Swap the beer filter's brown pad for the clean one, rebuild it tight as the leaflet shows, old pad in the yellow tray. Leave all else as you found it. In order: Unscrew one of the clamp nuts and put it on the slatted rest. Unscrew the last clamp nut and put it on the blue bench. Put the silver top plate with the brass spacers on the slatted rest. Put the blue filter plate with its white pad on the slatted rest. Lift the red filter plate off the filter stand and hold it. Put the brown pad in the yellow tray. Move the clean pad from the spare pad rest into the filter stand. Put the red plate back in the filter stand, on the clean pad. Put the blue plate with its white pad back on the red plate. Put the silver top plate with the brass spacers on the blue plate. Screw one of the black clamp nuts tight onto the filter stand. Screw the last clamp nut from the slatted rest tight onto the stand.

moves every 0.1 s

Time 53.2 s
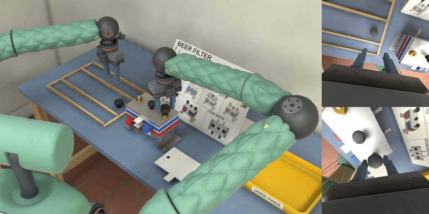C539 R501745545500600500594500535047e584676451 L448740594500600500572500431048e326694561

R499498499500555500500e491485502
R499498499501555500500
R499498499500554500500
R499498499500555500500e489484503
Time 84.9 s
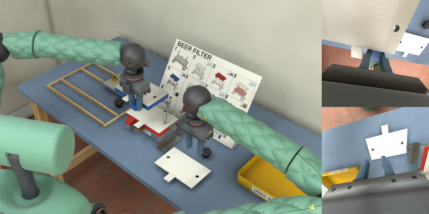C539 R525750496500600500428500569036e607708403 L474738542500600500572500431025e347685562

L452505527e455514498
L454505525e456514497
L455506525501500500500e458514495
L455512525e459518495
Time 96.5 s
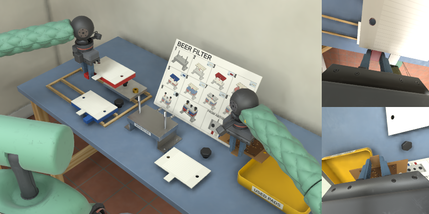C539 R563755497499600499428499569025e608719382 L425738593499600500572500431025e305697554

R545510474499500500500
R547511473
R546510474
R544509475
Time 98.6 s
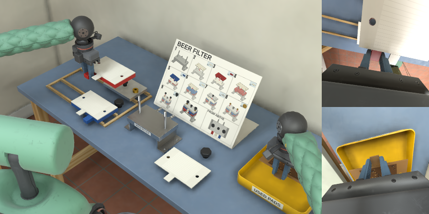C539 R594764479499600499428500569025e603731355 L425738593499600500572500431025e305697554

R500526501504499497500
R500534501
R500533500502500499500
R499526500
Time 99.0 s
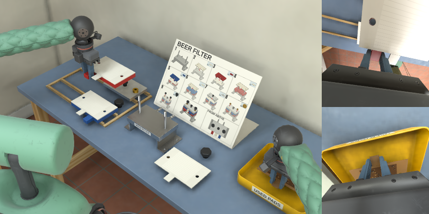C539 R595777480502600503427499568025e602733353 L425738593499600500572500431025e305697554

R498517499
R498510499
R499503499
hold
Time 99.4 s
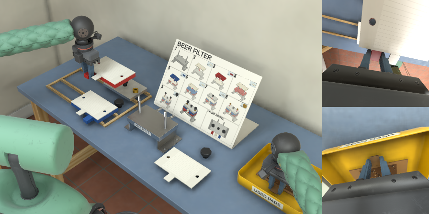C539 R595783480502600504427499568025e602733352 L425738593499600500572500431025e305697554

R499499500
hold
R499499500500500501510
R499498499500500501509
hold
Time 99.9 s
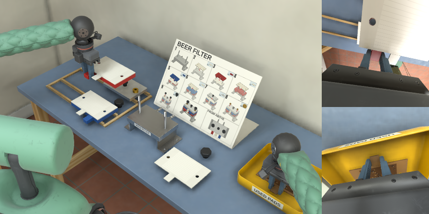C539 R595783480502600504427499568034e602733352 L425738593499600500572500431025e305697554

R499498499500500500500
R499497500
R498491500
R498484500
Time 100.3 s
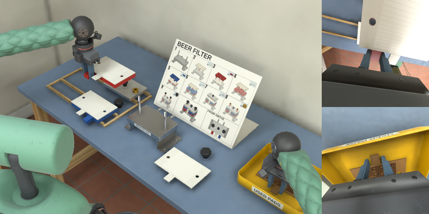C539 R595782480502600504427499568034e602733352 L425738593499600500572500431025e305697554

R499472499
R497464499
R488464501
R476472503500500500503
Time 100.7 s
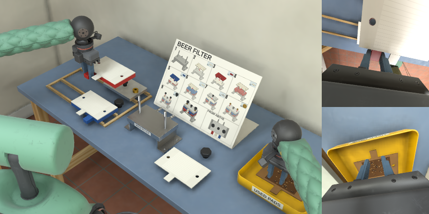C539 R591768481502600504427499568034e602732353 L425738593499600500572500431025e305697554

R462485505
R450496506499500500500
R445503507
R445503507499500501500
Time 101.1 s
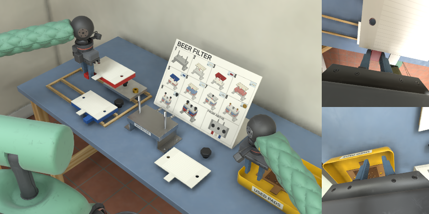C539 R571767484502600503427500568037e604730360 L425738593499600500572500431025e305697554

R443503507e507488533 Le504502502
R444503507
R438503508500500501500
R438503508499500501500
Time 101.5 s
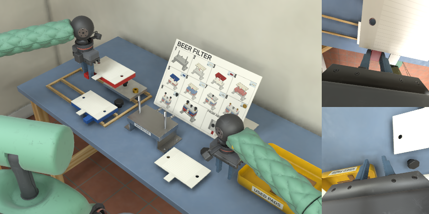C539 R550769487501600502427500568037e607725374 L425738593499600500572500431025e305697554

R445503507e504485546
R445503507499500501500e502483552
R443504507e500483557
R443504507e497482560
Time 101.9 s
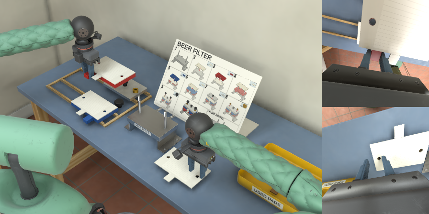C539 R527771490501600501427500568037e608718394 L425738593499600500572500431025e305697554

R446503507e495482558
R449502507499500501500
R460502505
R473501503
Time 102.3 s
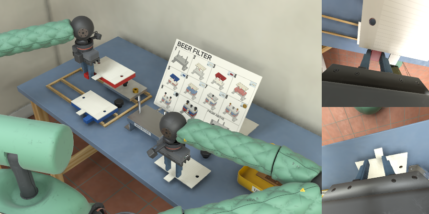C539 R505773493501600499427501569037e606711416 L425739593499600500572500431025e305697554

R487500500
hold
R499498499
hold
